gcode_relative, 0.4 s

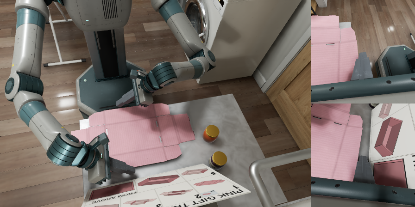R 812 2 32, 15 64 -76, 98 -4 17, 0. L 529 10 32, -15 -63 -76, -98 4 17, 0. Base. Camera 1028 -6 804, -51 18 -84, 24 97 6

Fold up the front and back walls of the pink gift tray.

T1 G91 G1 X-12.4 Y0.1 Z9.3
T2 G91 G1 X11.9 Y-1.1 Z8.7
